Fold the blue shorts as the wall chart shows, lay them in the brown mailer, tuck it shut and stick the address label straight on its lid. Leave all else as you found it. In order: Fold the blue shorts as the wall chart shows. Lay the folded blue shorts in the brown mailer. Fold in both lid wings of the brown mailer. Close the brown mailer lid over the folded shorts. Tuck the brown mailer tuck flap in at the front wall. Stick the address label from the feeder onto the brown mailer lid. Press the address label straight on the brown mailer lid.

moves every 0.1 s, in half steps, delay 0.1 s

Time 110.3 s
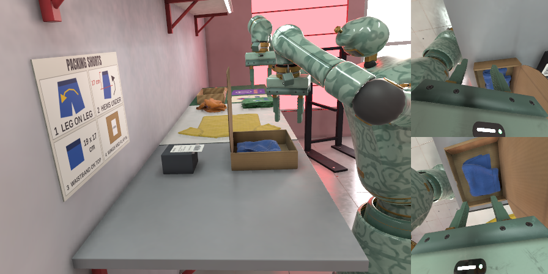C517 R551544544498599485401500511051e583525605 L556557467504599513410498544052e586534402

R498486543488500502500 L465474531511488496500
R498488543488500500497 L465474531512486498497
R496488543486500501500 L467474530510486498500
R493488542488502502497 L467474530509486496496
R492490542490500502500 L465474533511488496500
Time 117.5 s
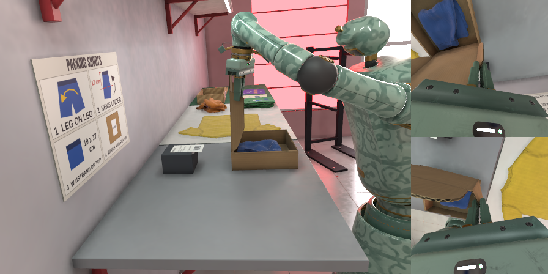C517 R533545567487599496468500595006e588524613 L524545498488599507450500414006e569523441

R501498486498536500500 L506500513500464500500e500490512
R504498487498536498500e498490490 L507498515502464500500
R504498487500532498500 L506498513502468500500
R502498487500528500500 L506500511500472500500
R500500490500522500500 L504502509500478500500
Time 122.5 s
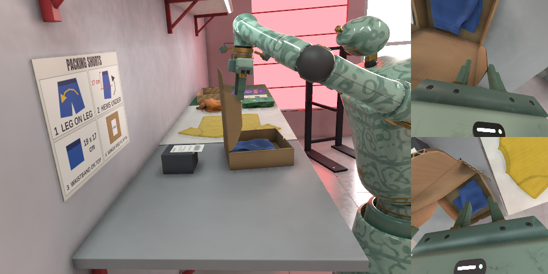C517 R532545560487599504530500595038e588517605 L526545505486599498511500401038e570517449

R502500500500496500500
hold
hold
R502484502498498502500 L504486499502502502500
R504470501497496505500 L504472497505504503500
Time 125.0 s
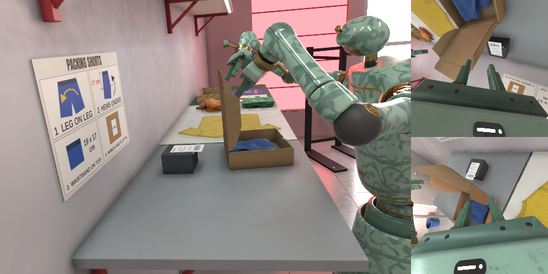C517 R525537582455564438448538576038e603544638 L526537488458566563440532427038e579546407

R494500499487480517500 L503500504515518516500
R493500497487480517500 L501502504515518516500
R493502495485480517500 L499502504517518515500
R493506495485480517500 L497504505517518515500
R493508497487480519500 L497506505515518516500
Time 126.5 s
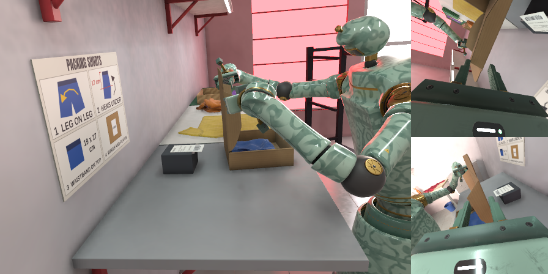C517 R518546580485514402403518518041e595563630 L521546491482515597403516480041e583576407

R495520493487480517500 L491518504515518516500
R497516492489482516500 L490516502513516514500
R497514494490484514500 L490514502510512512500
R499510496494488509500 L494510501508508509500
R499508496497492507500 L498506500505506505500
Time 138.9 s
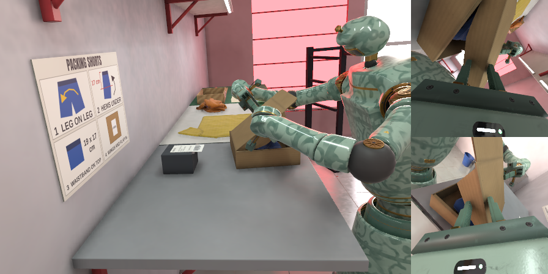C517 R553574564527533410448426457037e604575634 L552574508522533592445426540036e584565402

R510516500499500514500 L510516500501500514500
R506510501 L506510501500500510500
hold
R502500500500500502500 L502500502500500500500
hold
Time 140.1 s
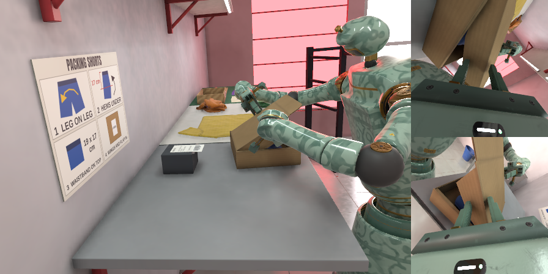C517 R555577565524537410455423456037e607577636 L554576507518534592452421538045e588567399

R502500500508496499500 L508496488512494500500
R500500500506498499500 L512496490514494499507
R502500500504498499500 L515498491512494500500
L515496495512494500505
L516496497514492499500
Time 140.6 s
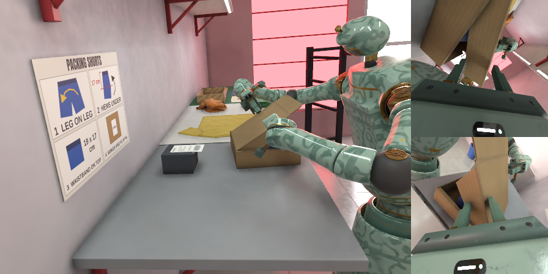C517 R555577565527542413455426450040e605574636 L556576504514524596450418528058e594569395

L516496497514492499504
L516496497512492500500e524504485
L514496499512494500500e520504488
L512496500512494500500
L509496502512492500500
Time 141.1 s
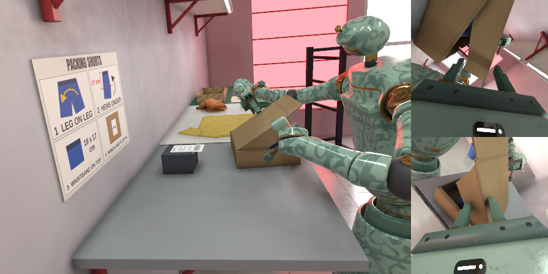C517 R555577565527542414455426450040e605574636 L560575504507512599449415514067e600572391

L506496511512492500500
L506496521510494500500
L504496522506496501500
L505496517504498499500
hold
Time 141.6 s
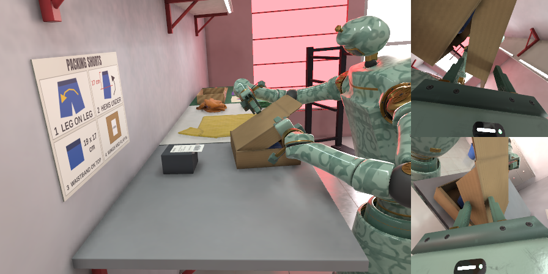C517 R555577565527542414455426450040e605574636 L562574507501503600448414503067e601576392

hold
L500500500
hold
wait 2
L502498500500500500496
hold
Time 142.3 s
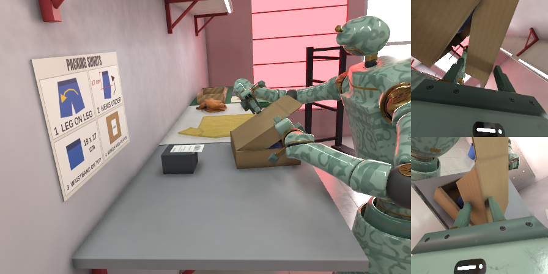C517 R555577565527542414455426450040e605574636 L562574508500502600448415502066e601576392

L502498500500500500496
hold
L500500500500500500496
hold
L502498500500500500496
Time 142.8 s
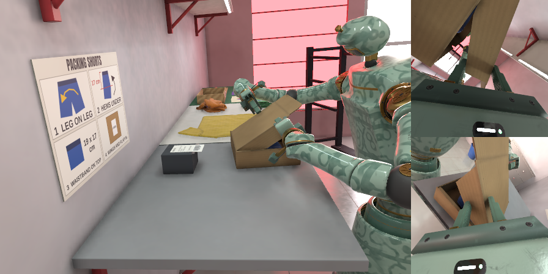C517 R555577565527542414455426450040e605574636 L562574508500502600448415502055e601576392

hold
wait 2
R499496504504498501500
R498494509508496501505
R496488511510494500500 L500500500
R494482509514492501500 L500500500500500502500
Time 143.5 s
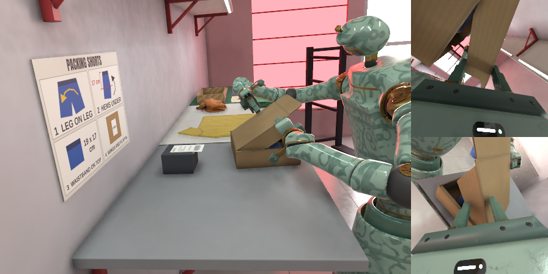C517 R554576566529546416456428446045e604573636 L562574508500502600448415502055e601576392

R491466506518490501500 L502500500500500502506
R492454499520488500503
R494450491522488500500
R495454487522492500500
R499460484518504499500
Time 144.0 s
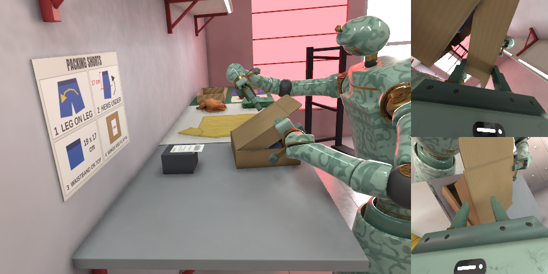C517 R552566566536560429463439430048e596560631 L562574508500502600448415501055e601577392

R505468481516514497500
R512472477516518497500
R515474473515520495500
R519476472515520495500
R523476471516520497500
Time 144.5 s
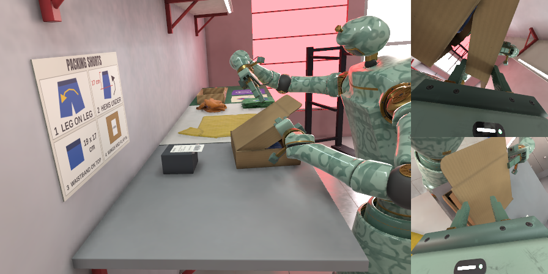C517 R554558560529570435451452427048e593554629 L562574508500502600448415501055e601577392

R525478469516520497500
R527480469515520495500
R527482469515520495500
R527486469516520497500
R526488467516518497500
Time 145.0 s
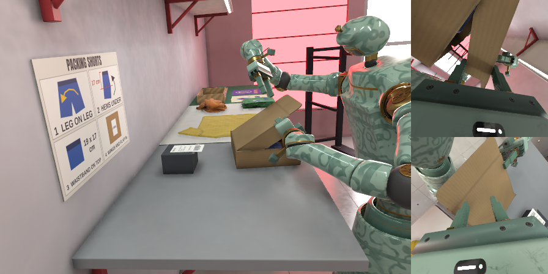C517 R561553552519579442436465432048e591551627 L562574508500502600448415501055e601577392

R523490469515518495500
R519492470515520495500
R515496471515520495500
R509498474516520497500e480486471
R508500476516518497500e483486473
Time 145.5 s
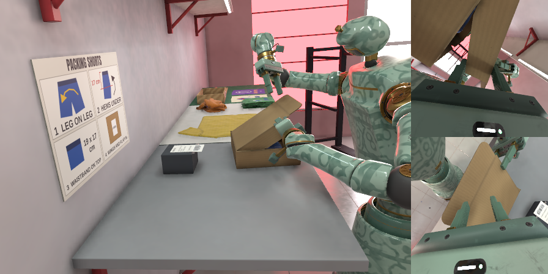C517 R566551543513587452423478440048e588546622 L562574508500502600448415501055e601577392

R506500477515518495500
R504498477515520495500
R504498477516520497500
R504500477516520497500
R504500479515520495500
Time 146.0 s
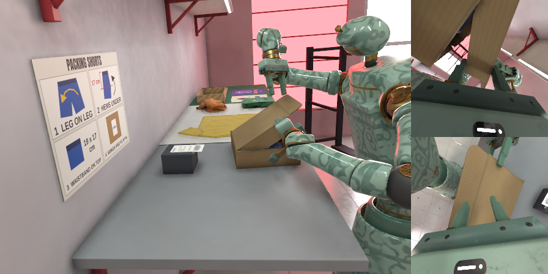C517 R567551537508593464412489453048e584540614 L562574508500502600448415501055e601577392

R502500479516518497500
R502500477518518497500
R504500475518520497500
R504500475516520497500
R504500475516518497500
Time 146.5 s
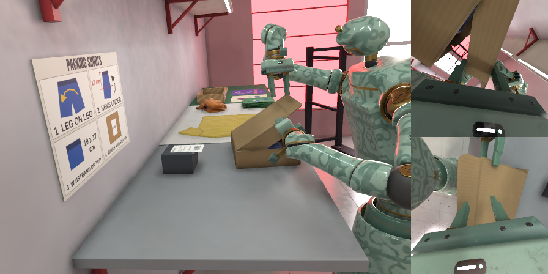C517 R567551531506597478405499470048e581533605 L562574508500502600448415501055e601577392

R505500471515518495500
R506500468515520495500
R508506466516520497500
R509512462516518497503
R510518464514516497500
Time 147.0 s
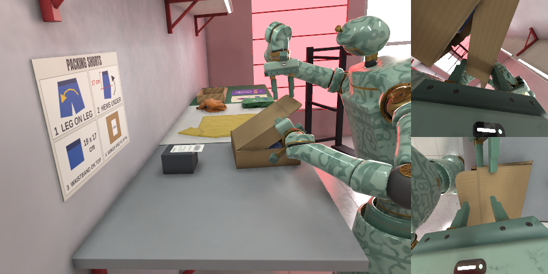C517 R568553522507599492401506488048e579526593 L562574508500502600448415501055e601577392

R508520468510514498500
R505516475508510499500
R505512483506508499500
R504506491
hold
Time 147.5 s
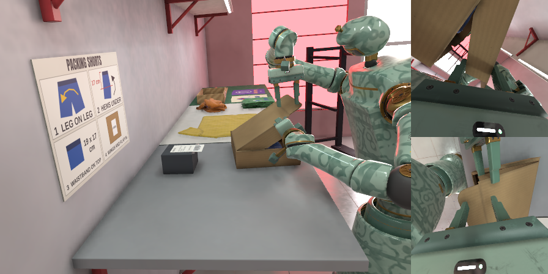C517 R570557515508600500400508499051e578526582 L562574508500502600448415501055e601577392

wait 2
R502500500
R506508501
R512518500
R512520500e492524501
R508516501500500500504
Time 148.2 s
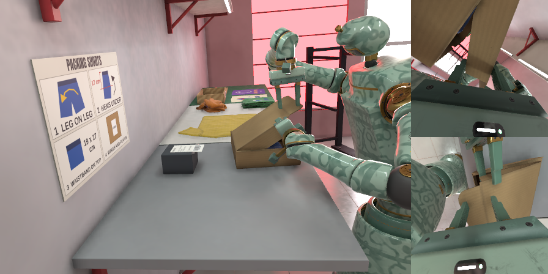C517 R571559515508600500400508499051e577528582 L562574508500502600448414502055e601577392

R504516501
R504516501 L498496500
R504516501501500504500
R504514499501500508504
R502514500499500508500
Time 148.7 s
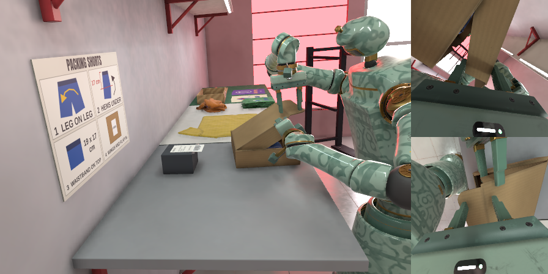C517 R572563515508600500400508500054e576531583 L562575508501502600449414502055e601577392

R502514500499498508500
R500516500499498508500
R498516500502500510500
R498514500500500512500
R498512500501500514500
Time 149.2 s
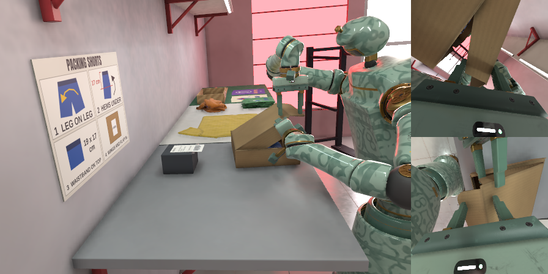C517 R571565515500600500400500499058e576532584 L562575508501502600449414502055e601577392

R498512500501500516500
R496512501501500518500
R496512501499500516503
R496512501499500514500
R496510501500500510500
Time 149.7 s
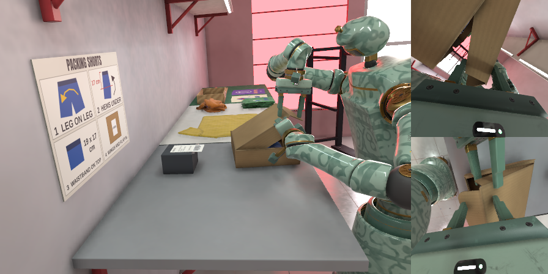C517 R571567515487599500401487499061e576532585 L562575508500502600449414502055e601577392

hold
hold
hold
hold
R498506500501500506497
R496508501502500512500
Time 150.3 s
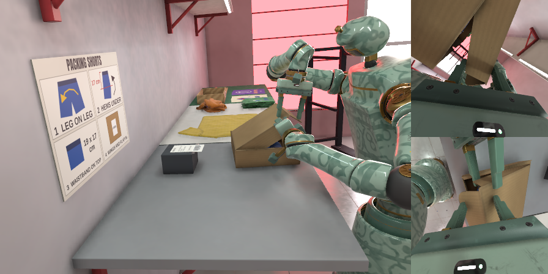C517 R570568515483599499401483499061e576533585 L562575508500502600449414502055e601577392

R494508501501500514500
R494508501500500512500
R494508501500500512500
R494508499500500512495
R494508499500500512500
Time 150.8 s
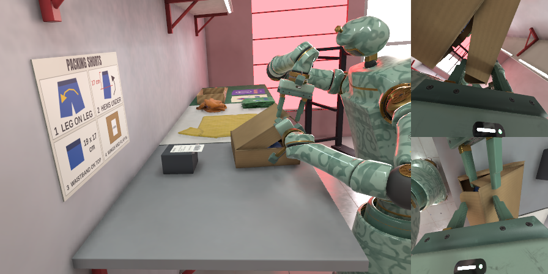C517 R569569515474596500404474499058e576532585 L562575508500502600449414502055e601577392

R494508501501500514495
R494508501499500514500e498508500
R494508501499500514492
R494508501501500514500
R496508501500500512500
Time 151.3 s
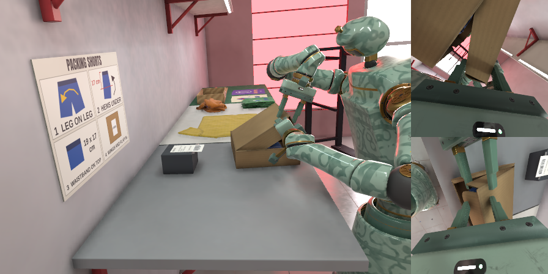C517 R567570515461592499408461500045e576532585 L562575508500502600448414502055e601577392

Re502494502
hold
hold
R502506500502498491507
R504504501501498484512
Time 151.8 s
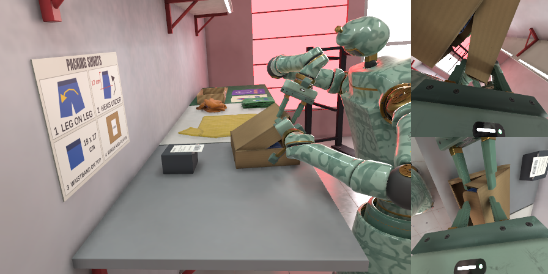C517 R567570515456590499410456500044e576530586 L562575508500502600448414502055e601577392

R506502501500500480500
R506500501500500480500
R508498501501500482500
R508496501499500486500
R508496501500500488500
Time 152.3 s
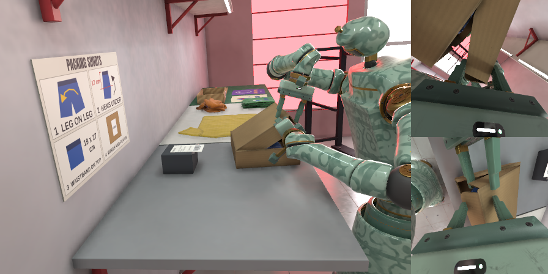C517 R568570515472596500404472499058e576531586 L562574508500502600448415502055e601577392

R508496501502500487503
R508496501501500486500
R508494501500500488500 L500498500500500500513
hold
R504500499500498498500
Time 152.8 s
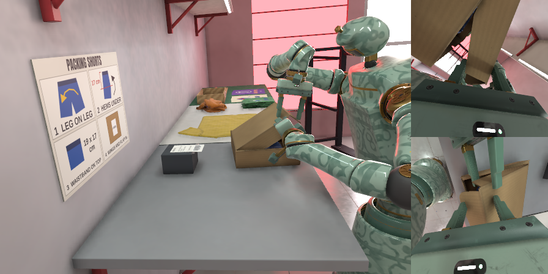C517 R570568515483599500401483500061e576531585 L562574508500502600448415502055e601577392

R502500500
hold
hold
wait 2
L502500500
L502500489
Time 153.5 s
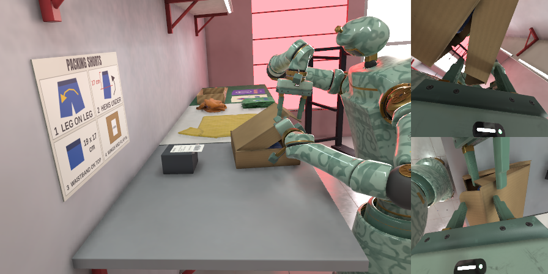C517 R570568515484599500401484499060e576532585 L562574508500502600448415502068e601577392

L502498479
L502498469
L500500465500500502500
L496500476498502509500
L490500490495502515500
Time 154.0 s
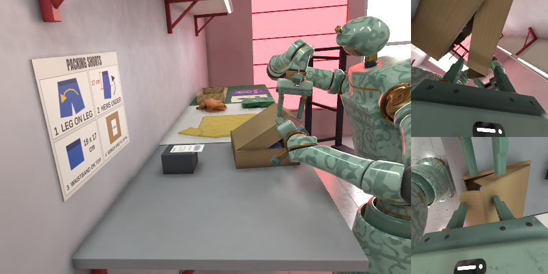C517 R570568515484599500401484499060e576532585 L562574501500502600449414502068e606575389

L479500498493502518500
L472502501493502520500
L464502505494504521500
L460502505494504521500e471498518
L460502503493502520500
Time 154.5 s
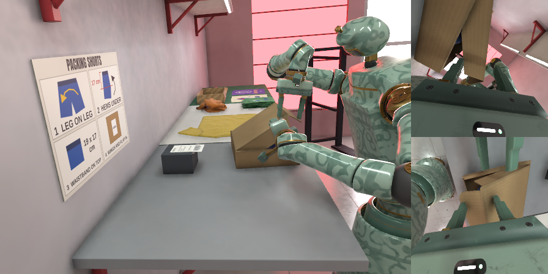C517 R570568515484599500401484499060e576532585 L555575501502508600466406509068e602575391

L464500503491502520500
L469502506492502522500
L473502507494500521500
L479506508494500521500
L482510511494500521500
